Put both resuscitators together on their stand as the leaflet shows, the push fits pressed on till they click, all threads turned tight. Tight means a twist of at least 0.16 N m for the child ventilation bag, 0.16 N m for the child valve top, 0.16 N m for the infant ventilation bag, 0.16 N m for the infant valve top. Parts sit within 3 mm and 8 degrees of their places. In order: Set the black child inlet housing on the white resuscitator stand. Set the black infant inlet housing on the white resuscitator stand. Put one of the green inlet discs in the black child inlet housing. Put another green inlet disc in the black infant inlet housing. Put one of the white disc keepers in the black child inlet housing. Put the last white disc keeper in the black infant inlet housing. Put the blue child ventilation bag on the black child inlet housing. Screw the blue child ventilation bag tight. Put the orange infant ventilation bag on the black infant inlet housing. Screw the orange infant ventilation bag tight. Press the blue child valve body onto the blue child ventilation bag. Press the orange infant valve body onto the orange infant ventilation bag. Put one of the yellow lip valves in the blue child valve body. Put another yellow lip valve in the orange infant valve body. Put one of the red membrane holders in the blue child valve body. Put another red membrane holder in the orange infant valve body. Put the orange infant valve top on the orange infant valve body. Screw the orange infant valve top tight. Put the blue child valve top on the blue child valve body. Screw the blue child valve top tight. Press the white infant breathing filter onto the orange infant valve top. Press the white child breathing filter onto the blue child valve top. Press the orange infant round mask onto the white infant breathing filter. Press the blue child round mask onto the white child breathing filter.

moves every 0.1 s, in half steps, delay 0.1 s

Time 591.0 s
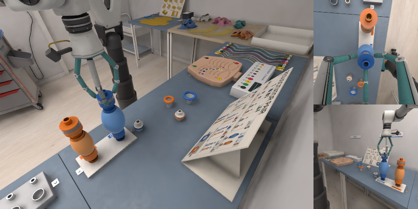C542 R453572346500600500457500590059t500464699i531518699m469518699e365499353

R499498503500360500500t500504500i496497500m504498500
R499498503500368500500
R501498502500406500500t500504500i496497500m504498500
Rt500499500i499500500m499500500
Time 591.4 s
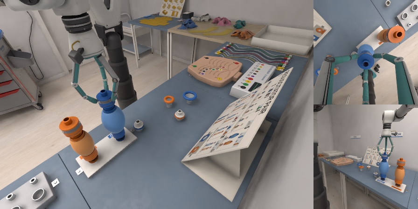C542 R453572347500600500406500533052t500468699i528516699m472516699e365499353

Rt500503500i494497499m505497499
Rt500508498i489493497m512494497
Rt500512497i484490495m517491496
R500496504
R500496504500522500500
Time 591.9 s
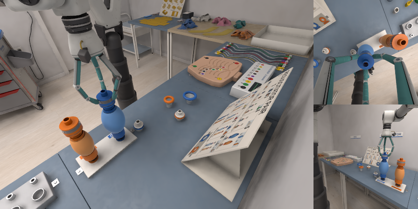C542 R453572346500600500402500520048t500470699i526515699m473515699e365499353

R500496504500564500500
R500496504500602500500i485492496m514491496
R502496504500624500500e492496502
R501496502498630501500
